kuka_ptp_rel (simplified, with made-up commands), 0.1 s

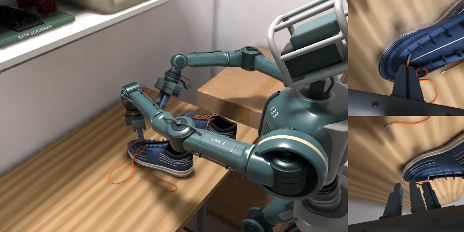R joints 82 38 -81 74 107 -64 -33, 599 -129 142, 18 58 -80, -90 42 10, 14. L joints 85 -7 -77 27 79 -93 71, 605 18 96, -6 -4 -100, -61 79 1, 3. Torso joints 371. Base. Camera 24 884 919, 37 -73 -57, -90 -43 -3

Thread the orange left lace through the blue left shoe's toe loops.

L: PTP_REL {A1 -0.01, A2 0.07, A3 0.01, A4 0.10, A5 0.00, A6 -0.01, A7 0.03}
L: GRIP(0.4)
